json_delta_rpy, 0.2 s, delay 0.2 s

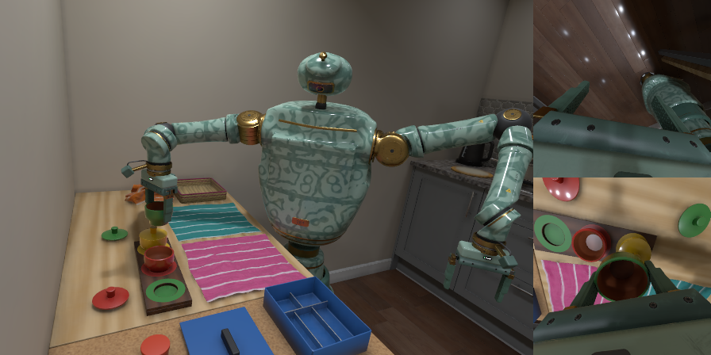R 437 -364 148, 0 -1 -100, -35 -94 0, 76. L 286 497 77, 0 0 -100, 0 -100 0, 110. Base. Camera 1156 176 537, -92 -29 -28, -33 94 10

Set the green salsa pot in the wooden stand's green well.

{"right": {"position": {"x": 26.1, "y": 23.0, "z": -0.7}, "grip": 0.65}}
